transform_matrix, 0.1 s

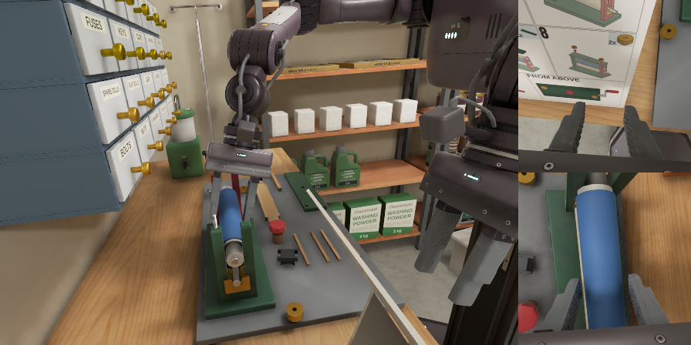R 593 44 114, 27 26 -93, 96 -1 27, 49. L 381 289 145, 33 6 -94, 1 -100 -7, 39. Base. Camera 596 495 371, -12 -92 -38, -99 16 -7
right matrix: -0.064 0.962 0.266 0.593 0.966 -0.007 0.258 0.044 0.250 0.273 -0.929 0.114; gripper: 0.049
left matrix: 0.943 0.007 0.333 0.381 -0.015 -0.998 0.065 0.289 0.332 -0.066 -0.941 0.145; gripper: 0.039
base: 0.000 0.000 0.000

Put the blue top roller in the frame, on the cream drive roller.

right matrix: -0.063 0.962 0.267 0.593 0.966 -0.009 0.258 0.043 0.251 0.274 -0.928 0.114; gripper: 0.053
left matrix: 0.943 0.007 0.332 0.381 -0.015 -0.998 0.065 0.289 0.332 -0.066 -0.941 0.145
